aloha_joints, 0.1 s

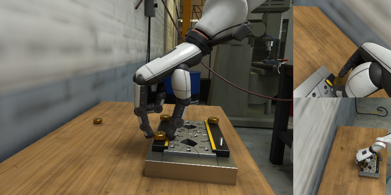R joints -14 -2 125 -3 22 -8, 571 150 75, 3 1 -100, 97 25 3, 14, tips 27 40 178, 22 87 179, 9 63 99, -14 58 88, -31 58 79. Torso joints 455. Base. Camera 520 618 243, 16 -97 -20, -99 -16 1
[-0.238, -0.043, 2.181, -0.054, 0.382, -0.148, 0.10, 0.027, 0.040, 0.178, 0.022, 0.087, 0.179, 0.009, 0.063, 0.099, -0.014, 0.058, 0.088, -0.031, 0.058, 0.079, 0.455, 0.000, 0.000, 0.000]

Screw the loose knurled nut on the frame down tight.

[-0.238, -0.043, 2.181, -0.055, 0.383, -0.146, 0.10, 0.015, 0.041, 0.178, 0.033, 0.087, 0.179, 0.009, 0.063, 0.099, -0.014, 0.058, 0.087, -0.030, 0.058, 0.079, 0.455, 0.000, 0.000, 0.000]
